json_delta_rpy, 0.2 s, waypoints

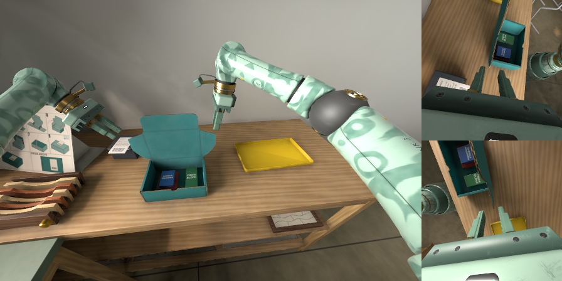R 605 -108 237, -2 18 -98, 100 -6 -3, 30. L 628 255 225, -6 -62 -78, -100 5 3, 29. Base. Head -10 39. Camera 170 -14 518, 77 -13 -63, -17 -99 0

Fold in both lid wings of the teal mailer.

{"right": {"position": {"x": 0.2, "y": 1.6, "z": -22.6}, "rotation": {"roll": 0.4, "pitch": -0.8, "yaw": -0.3}, "grip": 0.24}, "left": {"position": {"x": -0.6, "y": -12.0, "z": -18.6}, "rotation": {"roll": 0.4, "pitch": -0.8, "yaw": 0.7}, "grip": 0.24}}
